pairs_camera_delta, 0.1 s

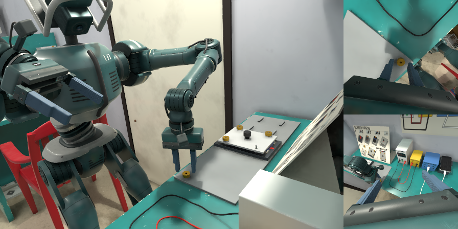R -171 -17 443, 85 53 4, -16 33 -93, 110. L 41 156 692, 10 93 35, -96 0 27, 37. Base. Camera 1234, -10 -93 -35

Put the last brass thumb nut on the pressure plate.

R: position x=+0 y=+0 z=+0 | L: position x=+1 y=+9 z=+4 rotation rx=+0.0 ry=+0.0 rz=+0.0 | base forward=+0 left=+0 turn_left=+0.0
